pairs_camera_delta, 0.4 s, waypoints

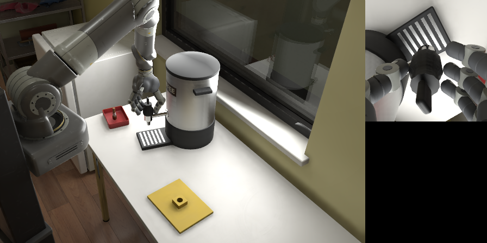R -153 -58 1667, 0 79 61, -97 -16 20, 47, tips 0 -36 176, 30 34 178, 0 34 178, -30 34 178. Camera 1163, 3 -79 -61

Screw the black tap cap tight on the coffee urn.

position x=+1 y=+1 z=+0 rotation rx=-0.3 ry=-11.6 rz=-7.4 grip=-21 thumb thumb_x=+0 thumb_y=+13 thumb_z=-3 index index_x=+0 index_y=-7 index_z=-1 middle middle_x=+0 middle_y=-7 middle_z=-1 ring ring_x=+0 ring_y=-7 ring_z=-1
